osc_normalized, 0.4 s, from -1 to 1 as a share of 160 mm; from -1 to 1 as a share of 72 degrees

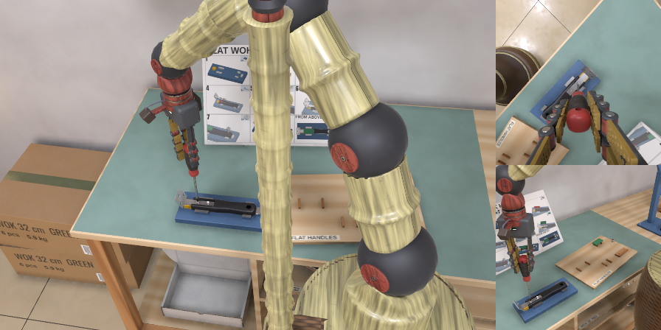R 390 463 212, 0 0 -100, 72 70 1, 31. Camera -504 127 1080, 70 15 -70, 15 -99 -6

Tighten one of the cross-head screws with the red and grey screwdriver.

[0.002, 0.001, 0.005, -0.002, 0.004, -0.564, 1.00]
